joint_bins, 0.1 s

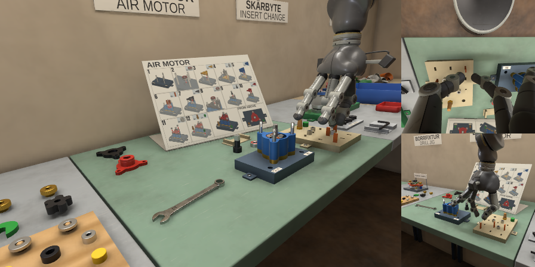R joints 66 55 38 116 -64 38 -86, 448 -230 87, 0 10 -100, 6 99 10, 13, tips 0 -19 176, 30 124 158, 0 17 178, -30 125 157. Torso joints 937. Base. Camera 180 424 250, 76 -58 -28, -62 -78 -7

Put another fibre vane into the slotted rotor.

128 128 128 128 127 127 127 21 128 128 128 128 128 128 128 128 128 128 128 128 128 128 128 128
